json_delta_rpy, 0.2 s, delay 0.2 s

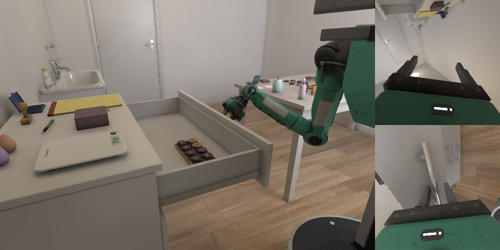R 376 -537 44, 76 4 -65, -65 1 -76, 36. L 510 32 466, 52 -85 -5, 79 47 40, 101. Camera 898 342 461, -35 -86 -38, -92 39 -3

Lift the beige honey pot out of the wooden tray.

{"right": {"position": {"x": -17.5, "y": -1.4, "z": 23.4}, "rotation": {"roll": -1.3, "pitch": 0.8, "yaw": 1.0}}, "left": {"position": {"x": -2.7, "y": -8.1, "z": -15.5}, "rotation": {"roll": -0.5, "pitch": -8.0, "yaw": -1.7}, "grip": 0.79}}
